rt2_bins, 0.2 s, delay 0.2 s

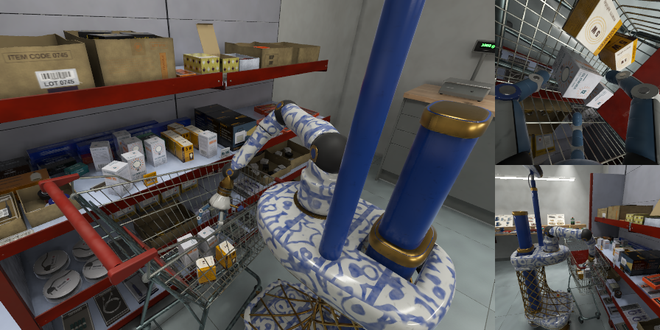R 454 114 628, -4 44 -90, -9 89 44, 96, tips 0 -56 147, 48 28 147, -49 28 147. Base. Camera -211 607 1413, 60 -62 -50, -70 -71 5

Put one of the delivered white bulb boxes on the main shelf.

0 127 133 117 128 128 128 109 128 135 128 122 124 128 134 124 128 128 128 128
